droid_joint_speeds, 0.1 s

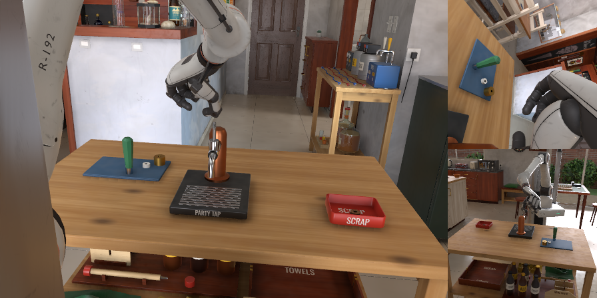R joints 41 20 97 50 48 -145, 663 -353 197, 41 -37 -83, 76 64 10, 21, tips 24 36 155, 24 94 156, 8 62 105, -14 57 94, -30 56 85. Torso joints 454. Camera -264 -118 443, 89 -30 -34, -31 -95 3

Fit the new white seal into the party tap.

[-0.36, 0.44, -0.50, -0.60, 0.07, 0.98, 0.85, -0.004, 0.010, 0.000, 0.000, 0.000, 0.000, 0.000, 0.000, 0.000, 0.000, 0.000, 0.000, 0.000, 0.000, 0.000, 0.000]
